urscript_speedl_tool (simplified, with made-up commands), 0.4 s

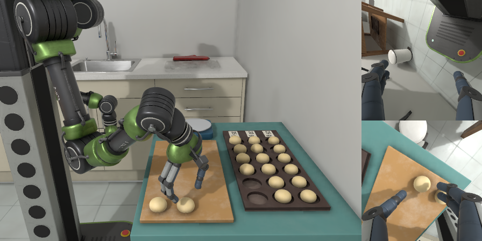R 3 429 606, 0 100 0, -81 0 -58, 61, tips 0 -40 146, 12 38 146, -12 39 147. L -308 638 1162, 20 76 -62, -24 65 72, 126, tips 0 75 145, 12 -74 147, -12 -74 147. Base. Camera 1351, -1 38 93, 100 2 0

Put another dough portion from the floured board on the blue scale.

right: speedl(in_tool([0.002, 0.000, 0.002, 0.00, 0.00, 0.00]), a=5)
right: rq_move(132)
right: set_thumb([0.000, 0.000, 0.000])
right: set_index([0.000, 0.000, 0.000])
right: set_middle([0.000, 0.000, 0.000])
left: speedl(in_tool([0.000, 0.000, 0.000, 0.00, 0.00, 0.00]), a=5)
left: rq_move(0)
left: set_thumb([0.000, 0.000, 0.000])
left: set_index([0.000, 0.000, 0.000])
left: set_middle([0.000, 0.000, 0.000])
set_base([0.000, 0.000, 0.000])
